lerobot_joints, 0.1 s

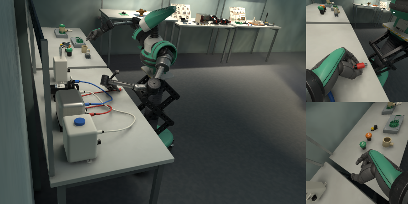R joints 62 106 -45 134 63 -60 136, 481 -372 223, 67 42 -61, 33 -91 -26, 21, tips 15 22 125, 15 72 125, 6 44 74, -10 40 66, -22 39 59. L joints 49 45 -44 86 111 -103 -39, 379 180 14, -67 -3 -75, -4 100 0, 9, tips 16 -30 125, 15 -65 126, 6 -44 74, -10 -40 66, -22 -39 60. Torso joints 235. Base. Camera 979 1895 918, -41 -78 -47, -91 40 13
{"right_j1.pos": 62.1, "right_j2.pos": 105.7, "right_j3.pos": -44.7, "right_j4.pos": 133.7, "right_j5.pos": 63.4, "right_j6.pos": -60.3, "right_j7.pos": 136.3, "right_grip.pos": 21, "right_thumb_x.pos": 15.1, "right_thumb_y.pos": 22.0, "right_thumb_z.pos": 124.5, "right_index_x.pos": 15.2, "right_index_y.pos": 71.5, "right_index_z.pos": 125.4, "right_middle_x.pos": 6.4, "right_middle_y.pos": 43.6, "right_middle_z.pos": 74.1, "right_ring_x.pos": -9.6, "right_ring_y.pos": 40.4, "right_ring_z.pos": 66.0, "right_little_x.pos": -21.6, "right_little_y.pos": 39.5, "right_little_z.pos": 59.3, "left_j1.pos": 49.3, "left_j2.pos": 45.3, "left_j3.pos": -44.4, "left_j4.pos": 86.3, "left_j5.pos": 111.3, "left_j6.pos": -102.6, "left_j7.pos": -38.5, "left_grip.pos": 9, "left_thumb_x.pos": 16.5, "left_thumb_y.pos": -30.4, "left_thumb_z.pos": 124.8, "left_index_x.pos": 15.5, "left_index_y.pos": -64.7, "left_index_z.pos": 125.7, "left_middle_x.pos": 6.3, "left_middle_y.pos": -43.7, "left_middle_z.pos": 74.1, "left_ring_x.pos": -9.8, "left_ring_y.pos": -40.1, "left_ring_z.pos": 66.3, "left_little_x.pos": -21.6, "left_little_y.pos": -39.1, "left_little_z.pos": 60.0, "t1.pos": 235.3, "forward.pos": 0.0, "left.pos": 0.0, "turn_left.pos": 0.0}

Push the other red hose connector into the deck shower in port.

{"right_j1.pos": 62.2, "right_j2.pos": 105.6, "right_j3.pos": -44.5, "right_j4.pos": 133.7, "right_j5.pos": 63.3, "right_j6.pos": -60.5, "right_j7.pos": 136.3, "right_grip.pos": 22, "right_thumb_x.pos": 15.2, "right_thumb_y.pos": 22.1, "right_thumb_z.pos": 124.5, "right_index_x.pos": 15.0, "right_index_y.pos": 71.4, "right_index_z.pos": 126.1, "right_middle_x.pos": 6.3, "right_middle_y.pos": 43.8, "right_middle_z.pos": 74.3, "right_ring_x.pos": -9.8, "right_ring_y.pos": 40.9, "right_ring_z.pos": 65.4, "right_little_x.pos": -21.5, "right_little_y.pos": 39.5, "right_little_z.pos": 59.4, "left_j1.pos": 49.1, "left_j2.pos": 45.3, "left_j3.pos": -44.5, "left_j4.pos": 86.2, "left_j5.pos": 111.1, "left_j6.pos": -102.5, "left_j7.pos": -38.7, "left_grip.pos": 0, "left_thumb_x.pos": 15.5, "left_thumb_y.pos": -36.0, "left_thumb_z.pos": 123.4, "left_index_x.pos": 15.9, "left_index_y.pos": -57.1, "left_index_z.pos": 124.2, "left_middle_x.pos": 6.2, "left_middle_y.pos": -43.7, "left_middle_z.pos": 73.6, "left_ring_x.pos": -9.7, "left_ring_y.pos": -40.9, "left_ring_z.pos": 65.9, "left_little_x.pos": -21.5, "left_little_y.pos": -39.1, "left_little_z.pos": 60.1, "t1.pos": 235.2, "forward.pos": 0.0, "left.pos": 0.2, "turn_left.pos": 0.0}
